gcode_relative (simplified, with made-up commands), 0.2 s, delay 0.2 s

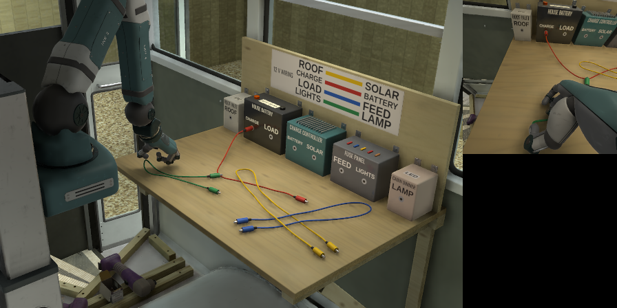R 412 209 24, -9 55 -83, 87 -37 -33, 30, tips 16 16 107, 16 78 107, 7 44 74. Base. Camera -401 -1137 806, 57 69 -44, 78 -63 1

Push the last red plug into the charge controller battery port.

G91 G1 X4.3 Y-1.9 Z11.4 A-6.9 B-5.6 C11.0 S29.9
